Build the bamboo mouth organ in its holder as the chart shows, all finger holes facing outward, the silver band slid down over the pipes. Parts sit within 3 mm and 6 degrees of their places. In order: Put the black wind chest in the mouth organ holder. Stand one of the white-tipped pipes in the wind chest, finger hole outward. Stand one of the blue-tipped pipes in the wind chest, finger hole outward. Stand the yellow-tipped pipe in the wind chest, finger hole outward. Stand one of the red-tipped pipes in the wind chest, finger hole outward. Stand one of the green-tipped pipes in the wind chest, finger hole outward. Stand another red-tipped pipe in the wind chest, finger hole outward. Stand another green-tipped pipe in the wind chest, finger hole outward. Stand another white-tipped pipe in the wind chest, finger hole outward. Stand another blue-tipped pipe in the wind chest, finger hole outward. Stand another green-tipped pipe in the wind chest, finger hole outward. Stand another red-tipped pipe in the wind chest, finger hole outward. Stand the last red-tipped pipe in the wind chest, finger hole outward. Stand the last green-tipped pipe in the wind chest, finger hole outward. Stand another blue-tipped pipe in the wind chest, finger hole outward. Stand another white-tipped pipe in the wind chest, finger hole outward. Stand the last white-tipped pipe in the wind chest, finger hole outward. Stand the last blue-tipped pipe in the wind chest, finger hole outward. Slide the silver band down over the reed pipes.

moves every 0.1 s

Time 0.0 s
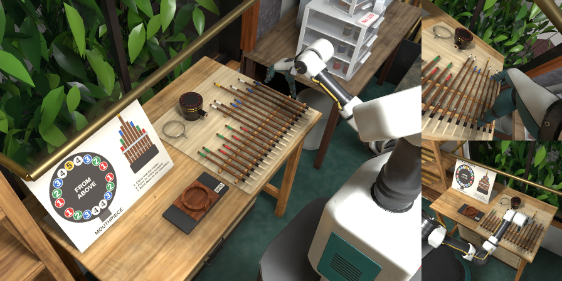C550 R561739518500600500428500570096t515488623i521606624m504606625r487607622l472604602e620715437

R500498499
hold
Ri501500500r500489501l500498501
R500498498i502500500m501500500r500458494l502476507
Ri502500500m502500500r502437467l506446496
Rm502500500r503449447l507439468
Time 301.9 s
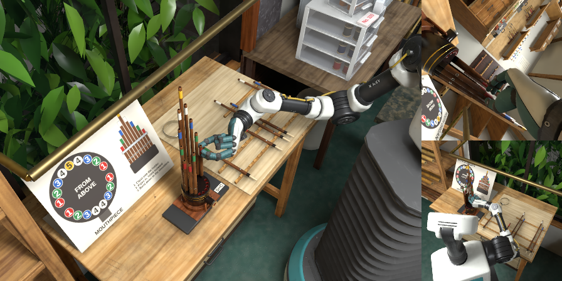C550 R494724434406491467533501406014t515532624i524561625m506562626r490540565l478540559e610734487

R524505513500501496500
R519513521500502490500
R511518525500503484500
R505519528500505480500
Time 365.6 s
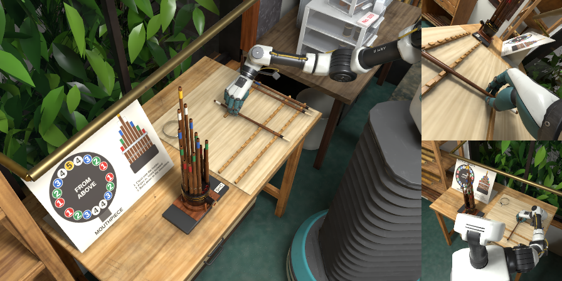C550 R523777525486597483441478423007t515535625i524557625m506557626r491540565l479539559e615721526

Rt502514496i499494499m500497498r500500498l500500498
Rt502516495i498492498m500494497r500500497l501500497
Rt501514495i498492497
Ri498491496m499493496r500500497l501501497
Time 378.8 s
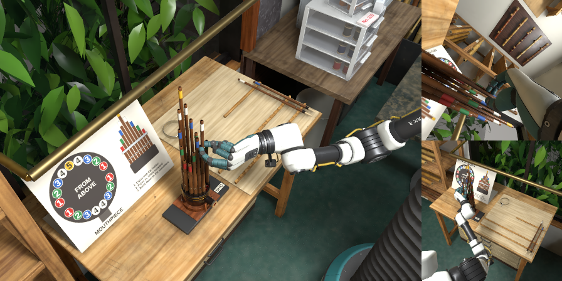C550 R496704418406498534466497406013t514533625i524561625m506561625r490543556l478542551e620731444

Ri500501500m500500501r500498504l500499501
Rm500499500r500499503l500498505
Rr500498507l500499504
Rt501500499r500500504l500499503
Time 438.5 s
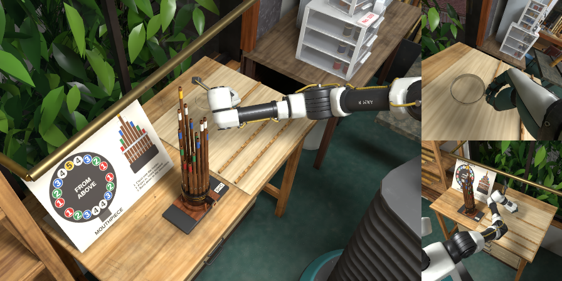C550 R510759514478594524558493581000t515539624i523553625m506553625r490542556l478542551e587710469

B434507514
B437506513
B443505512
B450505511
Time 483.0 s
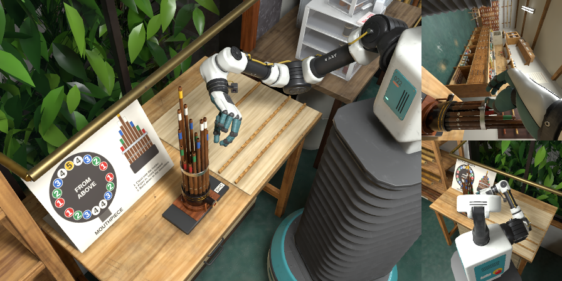C550 R508722439468562428574469440013t515533625i524561626m506561625r490540566l478539559e572724511

R512491482485486510500
R506489489485488512500
R503488494485490513500
R500489500485492514500
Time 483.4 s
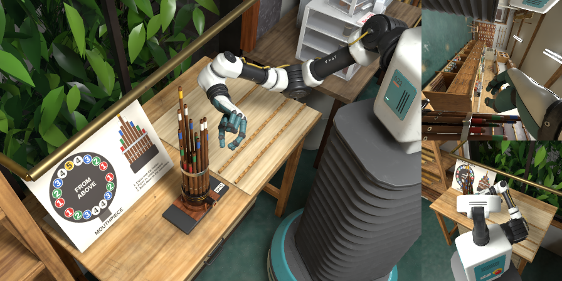C550 R511717433474540412588472462013t515533625i524561626m506561625r490540566l478539559e571725508

R497491506485493515500
R491492511485495516500
R484494513485498517500
R479495510488501517500
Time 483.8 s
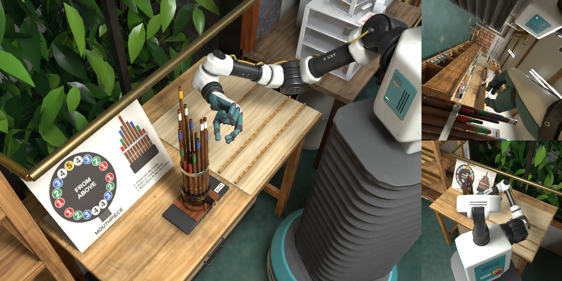C550 R507713437475513404595487473013t515533625i524561626m506561625r490540566l478539559e569722511

R478496505491503516500
R485497496495502510500
R492497490498501505500
R497497490
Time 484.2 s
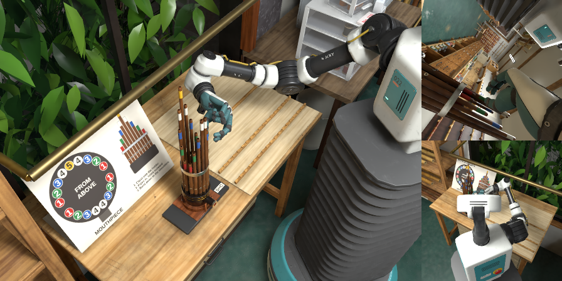C550 R500712437472500404596499472013t515533625i524561626m506561625r490540566l478539559e565720507

R499498494
hold
hold
R501499499
hold
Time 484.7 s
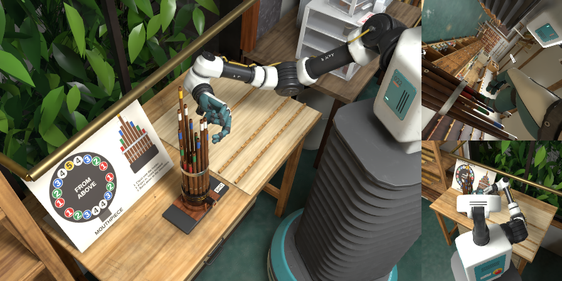C550 R499712436471500404596500471013t515533625i524561626m506561625r490540566l478539559e564720506

R501498498
R500498494500501500500
R499499490
R499499488501501501500
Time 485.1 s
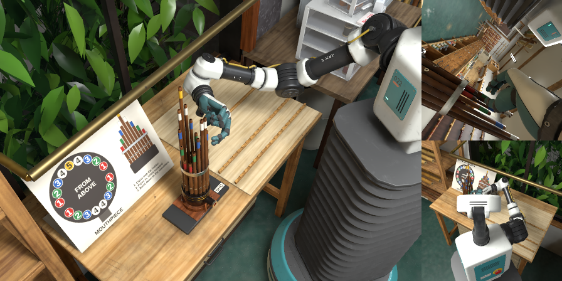C550 R498712434471500404596499471013t515533625i524561626m506561625r490540566l478539559e564721504

R499498488501501501500
R498498489
R498498491
R499499494
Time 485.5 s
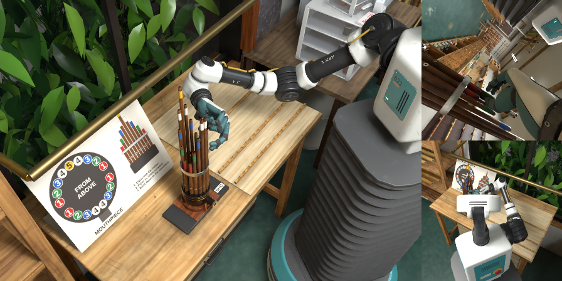C550 R497712429470500405595500470013t515533625i524561626m506561625r490540566l478539559e563721500

R501499496
hold
hold
hold
R501498499t500506500i499494500m500495500
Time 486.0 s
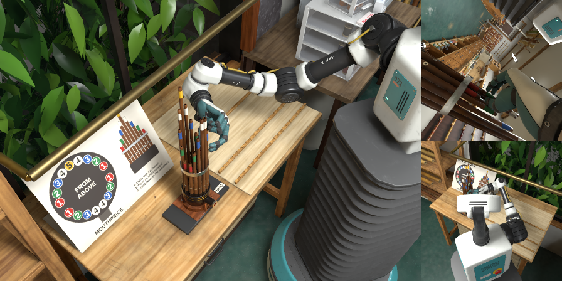C550 R497712428470500405595500470013t515533625i524560626m506561625r490540566l478539559e563721499

hold
Rt500506500i500494500m500495500
Rt500502499i500498499m500499499
Rt500504498i500497499m500499499
Ri499498499r500500499l501500499
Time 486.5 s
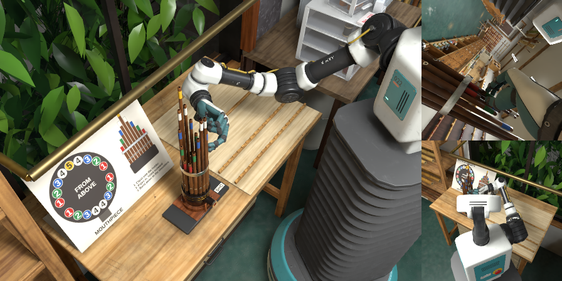C550 R497712428470500405595500470007t515536625i524557626m506557625r490540566l478539559e563721499

Rt500504499r500500498
hold
hold
R502499499500504500500
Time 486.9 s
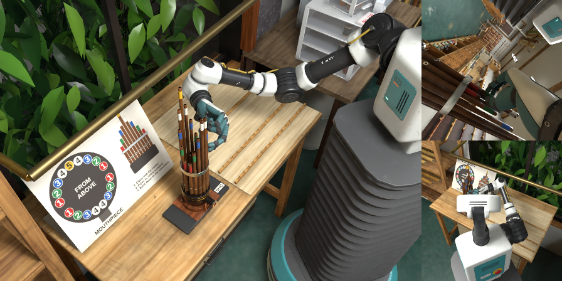C550 R497712428470500405595500470006t515536625i524557626m506557625r491540564l479539558e563721499

R503499499500508500500
R504498499500512500500
R504498498500515500500
R504499498500517500500
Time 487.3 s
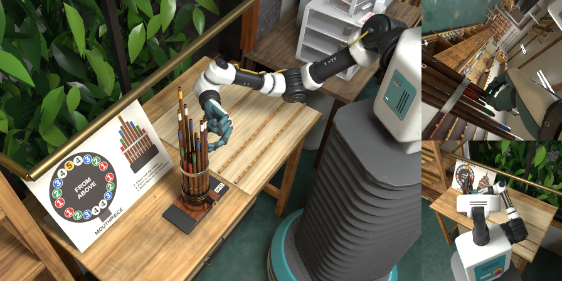C550 R497712428452501412588500452006t515536625i524557626m506557625r491540564l479539558e570725504

R504499498500516500500
R503498498500512501500
R502498499500508501500
R502498499
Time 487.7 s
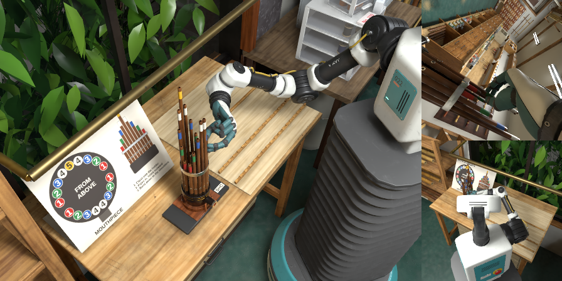C550 R497712428439501421579501439006t515536625i524557626m506557625r491540564l479539558e578730507

hold
R501499499
hold
hold
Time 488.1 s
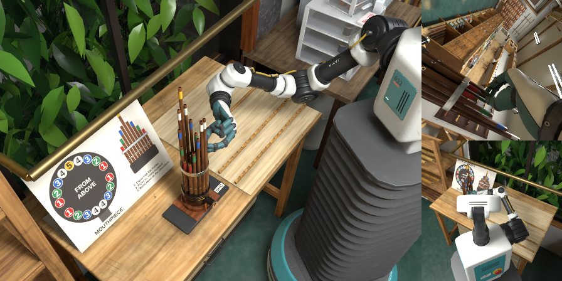C550 R497712428439500421579501439006t515536625i524557626m506557625r491540564l479539558e578730508

R501498499500498500500
R501498499500496500500
R500498500500496500500
R500498500500496500500
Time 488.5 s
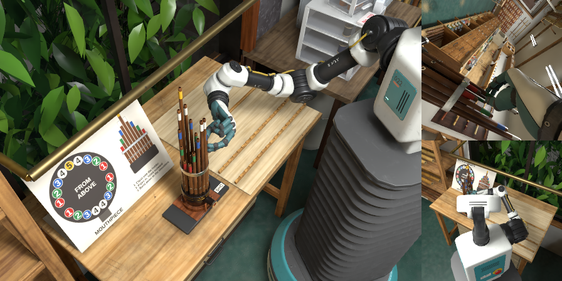C550 R497712428442500418582500442006t515536625i524557626m506557625r491540564l479539558e577729507

hold
hold
hold
hold
Rt501503500m500499500l500500499
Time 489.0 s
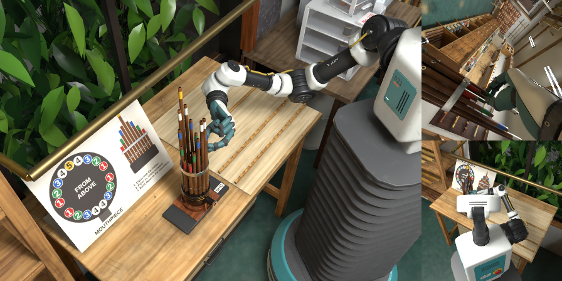C550 R497712428444501417583500444006t515536625i524557626m506557625r491540564l479539558e576728507

Rt500501500i500499500m500499500l500500499
Rt500498500i500502500m500502500l500500501
Rt500496500i500504500m500504500l500500501
hold
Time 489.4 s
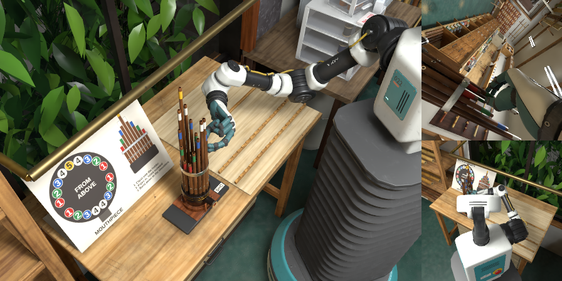C550 R497712428444500417583500444009t515535625i524558626m506558625r491540564l479539558e576728507

Rt500498500i500503500m500502500r500500501
hold
Rr500500502l500500501
Rt500501499i500500499
hold
Ri500499500
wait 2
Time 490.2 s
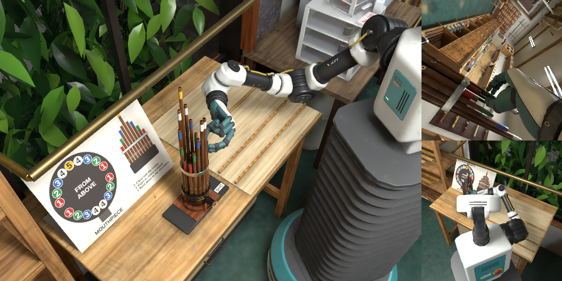C550 R497712428444500417583500444013t515533624i524561626m506561625r491540566l479539559e576728507

R507498506
R512496514
R512488521
R508480522500501500500
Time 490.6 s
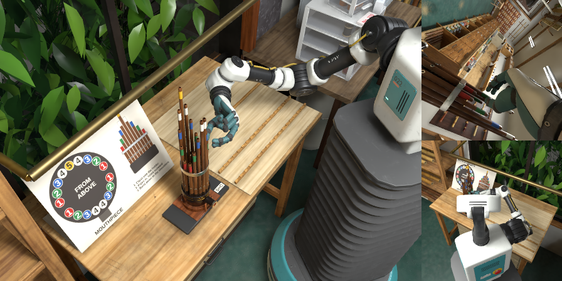C550 R500710434443501418582500443013t515533624i524560626m506561625r491540566l479539559e578726515

R500475519500503500500
R491473515499504500500
R485472513499504500500
R483472511500505500500
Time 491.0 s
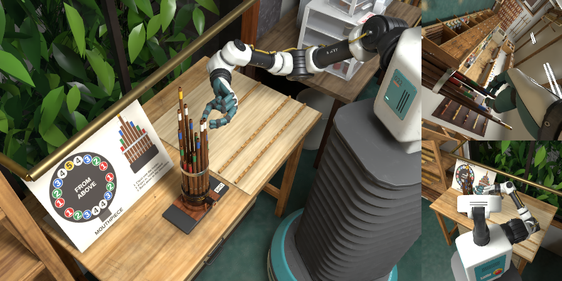C550 R497700441439500420580500439013t515533624i524560626m506561625r491540566l479539559e575719524

R484471505500504501500
R486473497
R489481492
R493491490500501500500
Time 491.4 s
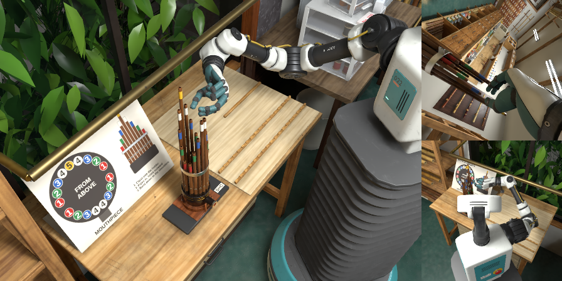C550 R490690442437500422578500437013t515533624i524560626m506561625r491540566l479539559e569716521

R496496492
R498497495
hold
hold
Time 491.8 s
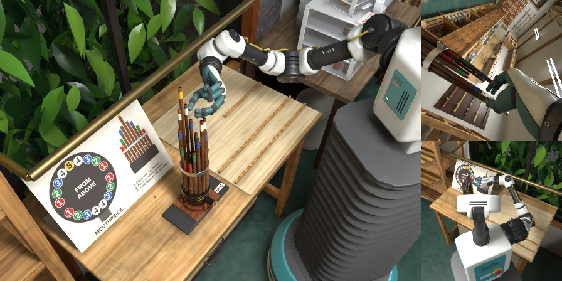C550 R489689440436500423577500436013t515533624i524560626m506561625r491540566l479539559e568717518

hold
R498499495
R495499491
R494498489
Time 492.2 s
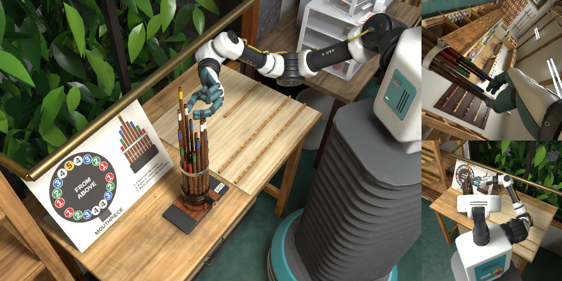C550 R487689437436500423577500436013t515533624i524560626m506561625r491540566l479539559e567718515

R493498490
R495498491
R496498493
R498498495
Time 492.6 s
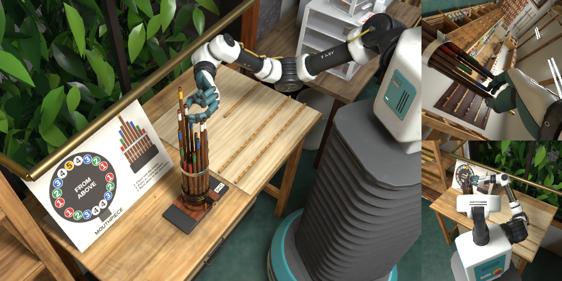C550 R484689434436500423577500436013t515533624i524560626m506561625r491540566l479539559e564718510

R499498497
R500498498
hold
R502498499500499500500
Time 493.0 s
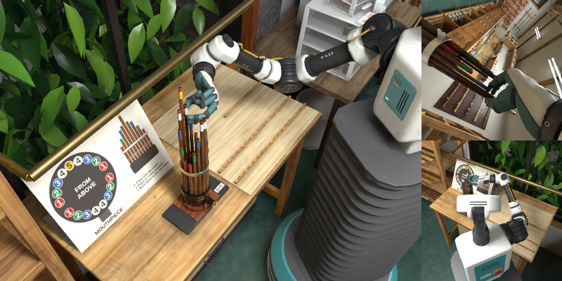C550 R484689434436500423577500436013t515533624i524560626m506561625r491540566l479539559e564718508

hold
hold
Rt500504500i500494500m500495500
hold
Rt500504501i500493500m500495500
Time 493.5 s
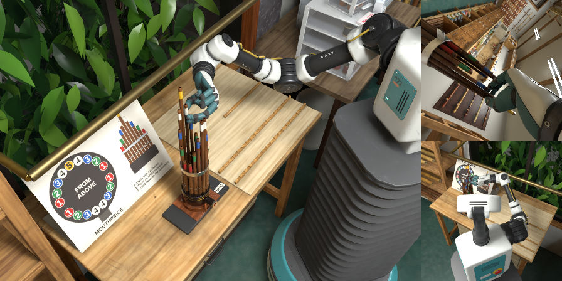C550 R484689434437500423577500437007t515535624i524557626m507557626r491540566l479539559e564718508

Rt500499500i500498499m500494500
Rm500496500
Rt500505499i499496499m500499499
Rt500506499r499500499l500500499
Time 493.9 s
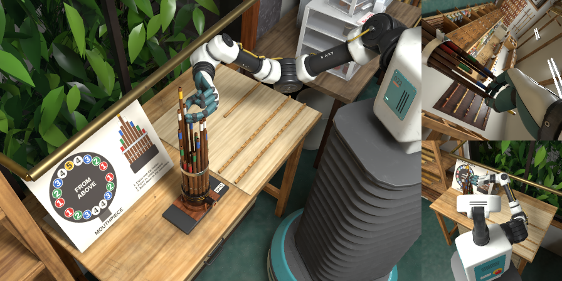C550 R484689434437500423577500437007t515533625i524555626m507554626r491540566l479539559e564718508

Rr499500498
Rl500500498
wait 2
Rt500502499i500498499
Rt501500500i500501500m500500501l500500501
Rt500498500i500502500m500502500
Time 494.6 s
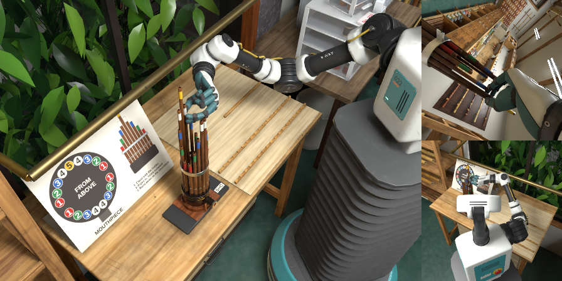C550 R484689434437500423577500437007t515533625i524555626m507556626r490540564l478539558e564718508

Rt500496500i500504500m500505500
Rt500495500i500505500m500505500
Rt500499500i499506500m500504500r500500501
Rt500502500i499503500m500501500l501500501
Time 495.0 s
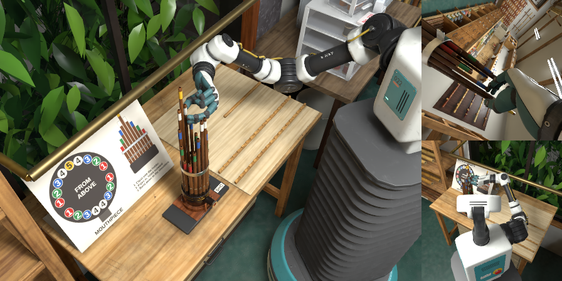C550 R484689434437500423577500437016t515529625i524560626m507561626r490540564l478539558e564718508

Rt500503499i500501499r500500502
hold
Rt500501499
hold
Ri500499500
hold
R504498502
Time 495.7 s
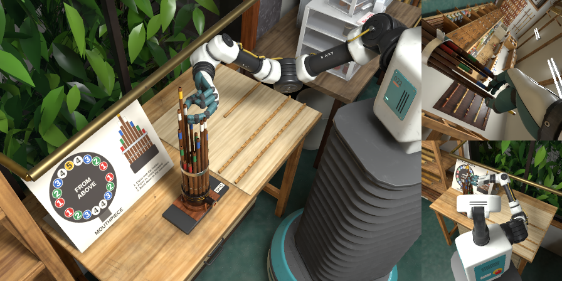C550 R484689434437500423577500437013t515533624i524560625m507561626r490540566l479539559e564718508

R509498508
R512499512
R512498512
R508498508500501500500
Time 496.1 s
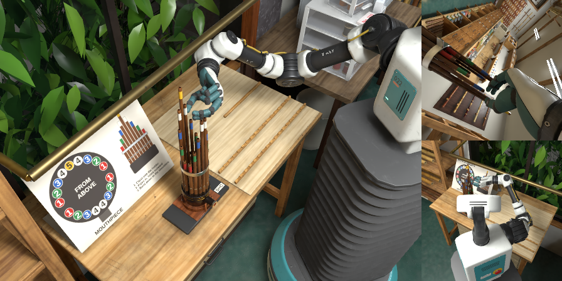C550 R487689438437500423577500437013t515533624i524560625m507561626r490540566l479539559e567717516

R505498504
R503498501
hold
hold
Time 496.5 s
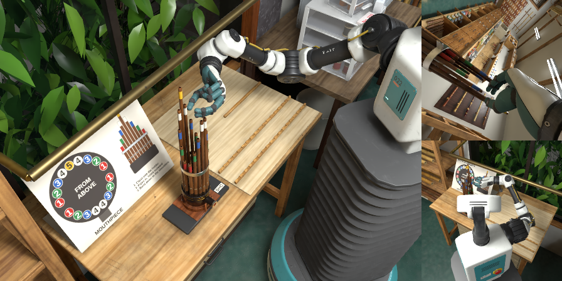C550 R489689440436500423577500436013t515533624i524560625m507561626r490540566l479539559e568717518

R507498508
R509497517501503500500
R499493522503509500500
R485489520504514499500
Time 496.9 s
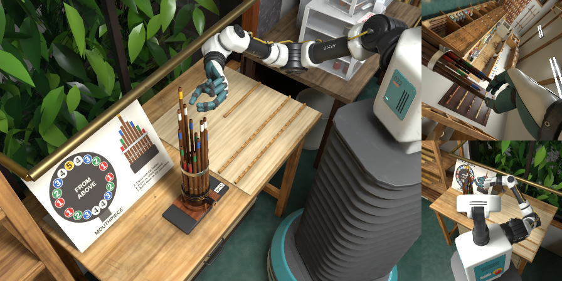C550 R490689445433501426574500433013t515533624i524560625m507561626r490540566l479539559e571714527

R477486515505518498500
R474485512505520498500
R478485510504520498500
R482486509503519498500
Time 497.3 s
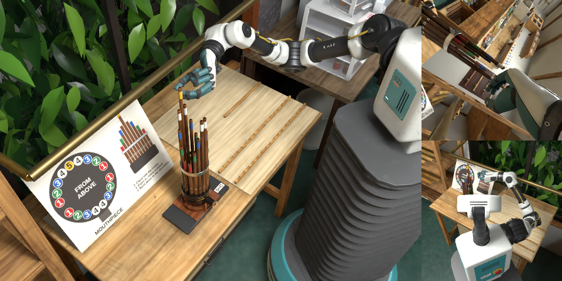C550 R478683453415509448552504415013t515533624i524560625m507561626r490540566l479539559e570713526

R486485509503519498500
R489485509502519498500
R492486509501520498500
R495487510500520498500
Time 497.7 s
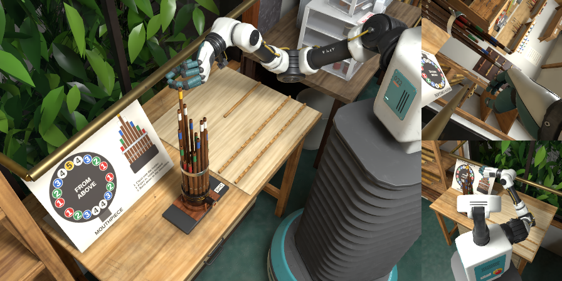C550 R472678458404513473527506404013t515533624i524560625m507561626r490540566l479539559e568717517

R498486512500521498500
R501486513499522498500
R504486515498522498500
R507487517498523498500
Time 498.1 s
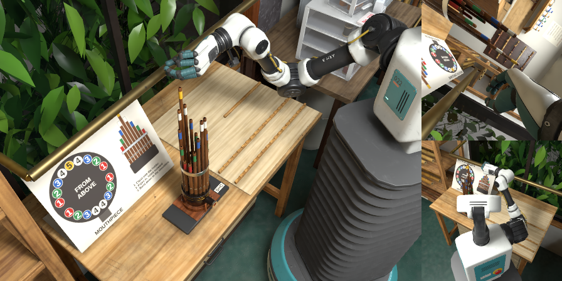C550 R472673466401516503498503400013t515533624i524560625m507561626r490540566l479539559e566722505

R511487519497524498500
R514488519496524498500
R517488520496523498500
R520489521496523497500
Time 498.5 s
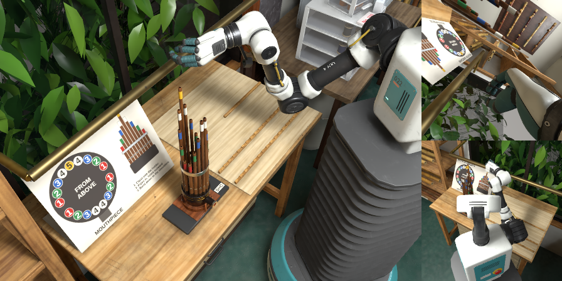C550 R477669476408520534465499406013t515533624i524560625m507561626r490540566l479539559e565725489

R523489522495523497500
R525490522495523497500
R528491522495523497500
R530492521495523497500
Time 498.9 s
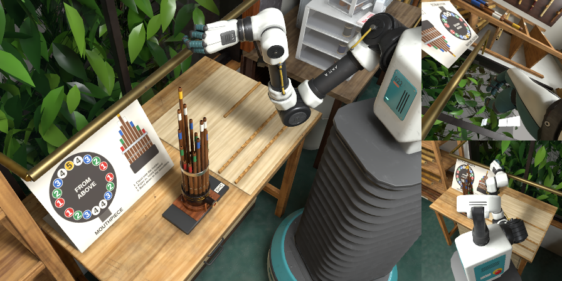C550 R487665486424527560437494423013t515533624i524560625m507561626r490540566l479539559e564723474

R533494521495523498500
R536495520494523498500
R539497519494523497500
R541498518495523497500
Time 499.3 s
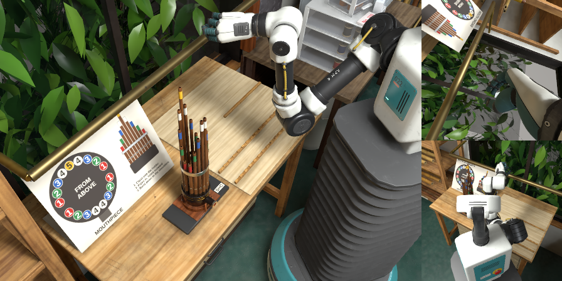C550 R502664496448535578415490448013t515533624i524560625m507561626r490540566l479539559e564720462

R543499517495523498500
R545499516495523498500
R546500514495523497500
R547501512494523497500
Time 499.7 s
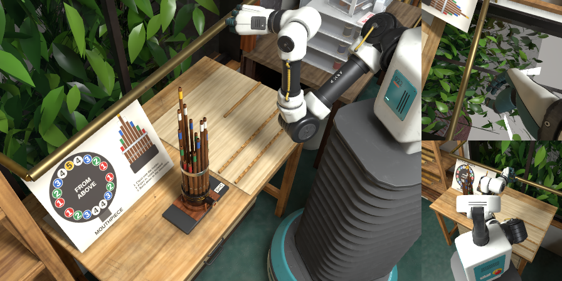C550 R522664504477542588403490479013t515533624i524560625m507561626r490540566l479539559e565717454

R549501510494523498500
R551501509495523498500
R550501507496522498500
R547500505496520498500
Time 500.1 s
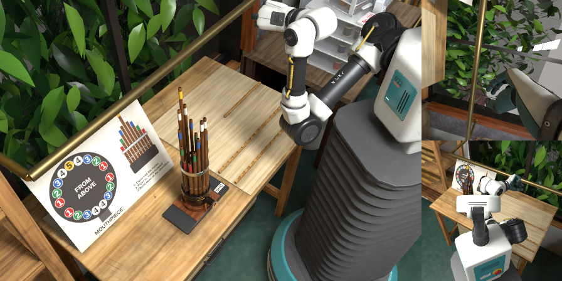C550 R543666509506549587401491512013t515533624i524560625m507561626r490540566l479539559e565715449

R534501502497515498500
R520501500498511499500
R509500499
R503499499500502499500
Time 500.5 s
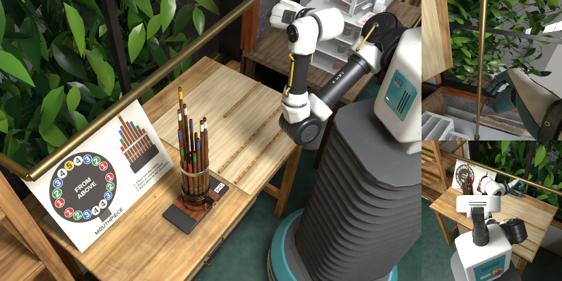C550 R553667510520552583404493528013t515533624i524560625m507561626r490540566l479539559e565714449

hold
hold
hold
B502503500
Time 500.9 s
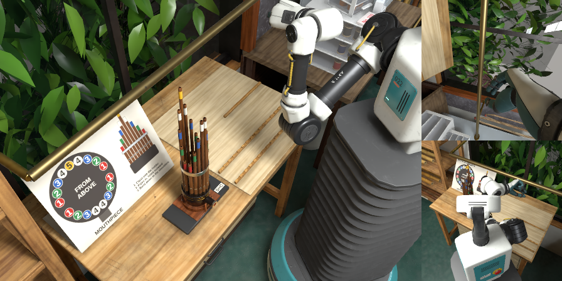C550 R553667510521552583404494528013t515533624i524560625m507561626r490540566l479539559e564714450

B507509500
R501498497 B512517500
B517524500
B522530500
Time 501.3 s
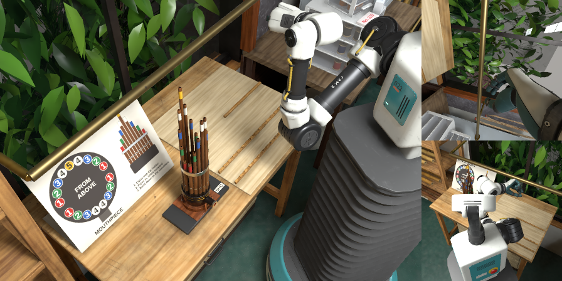C550 R551667503521552583404494528013t515533624i524560625m507561626r490540566l479539559e563714440

B526535500
B529540500
B533545500
B536549500
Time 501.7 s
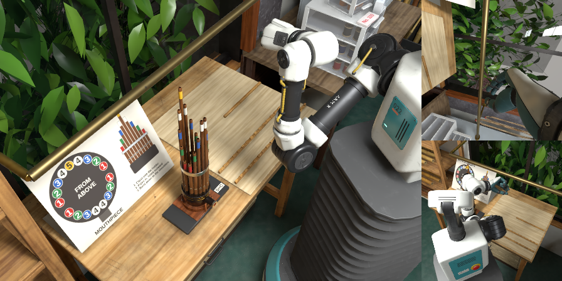C550 R544667482521552583404494528013t515533624i524560625m507561626r490540566l479539559e556714421

B538552500
B541555500
B542557500
B542557501
